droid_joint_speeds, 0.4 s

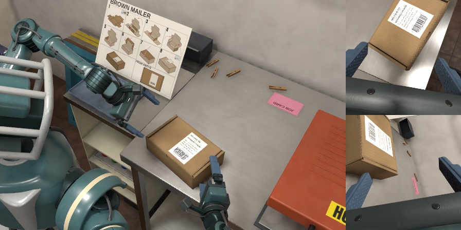R joints 64 123 -90 129 19 33 -19, 346 -364 157, 78 60 -18, 27 -6 96, 110. L joints 116 16 -93 114 84 -57 20, 390 -108 201, 37 -50 -79, -93 -17 -33, 110. Torso joints 384. Base. Camera -163 -602 1041, 54 39 -75, 58 -82 0

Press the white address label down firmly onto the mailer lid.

done
